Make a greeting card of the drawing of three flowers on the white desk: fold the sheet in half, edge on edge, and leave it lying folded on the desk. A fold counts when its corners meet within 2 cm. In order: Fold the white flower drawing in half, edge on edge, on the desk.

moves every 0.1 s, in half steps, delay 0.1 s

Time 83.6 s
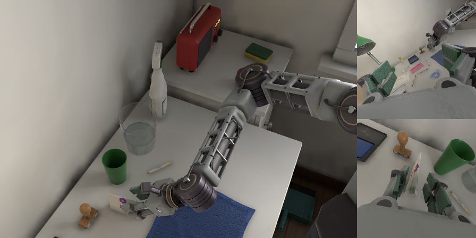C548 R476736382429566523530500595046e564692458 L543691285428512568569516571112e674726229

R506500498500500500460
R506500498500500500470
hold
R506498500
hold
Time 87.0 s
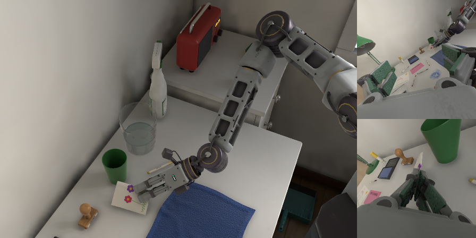C548 R481740391415547478521570568005e576659476 L543691285428512568569516571112e674726229

R511486513500500500540
R513480517500500500540
R517478517502500500540
R517478511510500497540
R516480505520502494500
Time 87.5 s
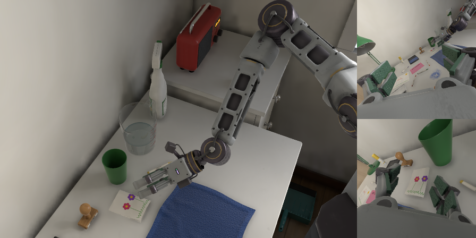C548 R483736395414547478521570568090e576649476 L543691285428512568569516571112e674726229

R520478498527502492500
R524478496531500489500
R525474490533500489500
R527476486535500487500
R530478480535500487500
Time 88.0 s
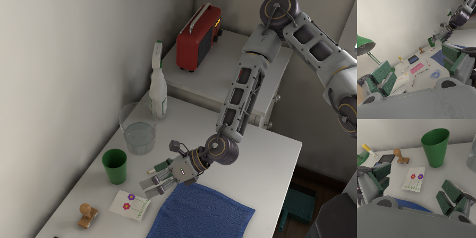C548 R488731395418556491526551582112e576645475 L543691285428512568569516571112e674726229

R530478478533500489500
R530478476531502489500
R530478474531502489500
R531480467531500489500e492632473
R531480461529500490500e477618458
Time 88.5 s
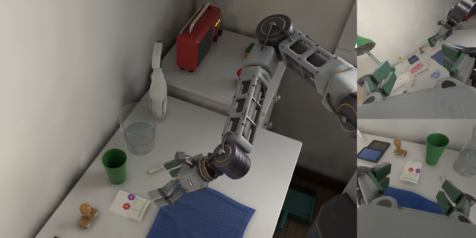C548 R495726389424565509530522593112e576665475 L543691285428512568569516571112e674726229

R527480462525500492500e470596452
R522484470520500494500
R515490483512500497500
R507494493
hold
